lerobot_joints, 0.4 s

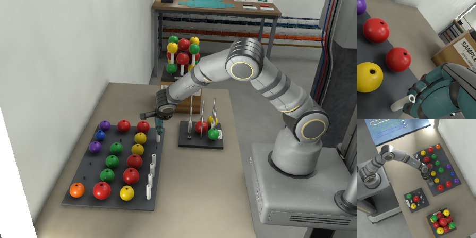R joints -9 43 -29 100 -30 30 94, 498 -210 56, 0 0 -100, 18 -98 0, 3, tips 13 29 104, 18 50 106, 4 40 104. Torso joints 571. Base. Camera 396 811 747, 3 -85 -53, -100 -6 4
{"j1.pos": -8.7, "j2.pos": 42.7, "j3.pos": -29.2, "j4.pos": 100.2, "j5.pos": -30.5, "j6.pos": 29.6, "j7.pos": 93.6, "grip.pos": 4, "thumb_x.pos": 12.6, "thumb_y.pos": 29.1, "thumb_z.pos": 104.3, "index_x.pos": 17.8, "index_y.pos": 49.9, "index_z.pos": 105.5, "middle_x.pos": 3.6, "middle_y.pos": 40.5, "middle_z.pos": 104.1, "t1.pos": 571.0, "forward.pos": 0.0, "left.pos": 0.0, "turn_left.pos": 0.0}

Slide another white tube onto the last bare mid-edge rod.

{"j1.pos": -8.7, "j2.pos": 41.5, "j3.pos": -29.2, "j4.pos": 100.4, "j5.pos": -30.5, "j6.pos": 30.4, "j7.pos": 93.0, "grip.pos": 1, "thumb_x.pos": 13.6, "thumb_y.pos": 34.3, "thumb_z.pos": 102.5, "index_x.pos": 17.5, "index_y.pos": 45.0, "index_z.pos": 104.4, "middle_x.pos": 3.6, "middle_y.pos": 40.3, "middle_z.pos": 103.9, "t1.pos": 570.9, "forward.pos": 0.0, "left.pos": 0.1, "turn_left.pos": 0.0}
